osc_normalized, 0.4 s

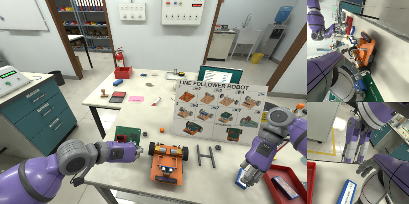R 292 -406 69, 1 0 -100, -57 82 -1, 82, tips 15 -2 124, 24 95 125, 6 96 126, -10 40 66. L 439 28 97, 67 -23 -71, 32 95 0, 21, tips 14 -29 124, 23 -65 125, 6 -65 125, -10 -43 56. Base. Camera 148 -14 560, 78 -13 -61, -16 -99 0

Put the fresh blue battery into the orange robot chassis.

[-0.010, 0.014, -0.001, 0.000, 0.013, 0.061, -0.72, 0.000, 0.000, 0.000, 0.000, 0.000, 0.000, 0.000, 0.000, 0.000, 0.000, 0.000, 0.000, 0.000, 0.000, 0.000, 0.000, 0.000, 0.000, 0.88, 0.000, 0.000, 0.000, 0.000, 0.000, 0.000, 0.000, 0.000, 0.000, 0.000, 0.000, 0.000, 0.000, 0.000, 0.000]
